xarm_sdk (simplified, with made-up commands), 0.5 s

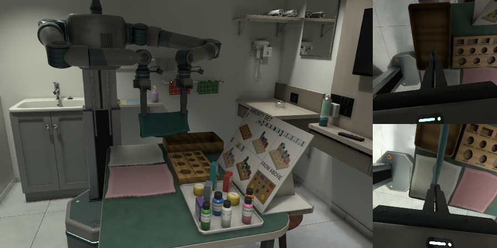R 506 174 209, 0 0 -100, 100 1 0, 4. L 505 374 209, 0 0 -100, 100 1 0, 4. Base. Camera 1752 -57 525, -90 32 -28, 33 94 2
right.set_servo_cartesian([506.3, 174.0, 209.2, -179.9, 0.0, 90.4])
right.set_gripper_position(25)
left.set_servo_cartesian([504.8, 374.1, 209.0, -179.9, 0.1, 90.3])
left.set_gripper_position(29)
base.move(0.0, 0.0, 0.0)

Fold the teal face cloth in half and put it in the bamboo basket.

right.set_servo_cartesian([505.7, 173.5, 209.7, -179.9, 0.1, 90.2])
right.set_gripper_position(0)
left.set_servo_cartesian([504.1, 374.3, 209.6, -180.0, -0.1, 90.1])
left.set_gripper_position(13)
base.move(3.3, 51.1, -7.0)
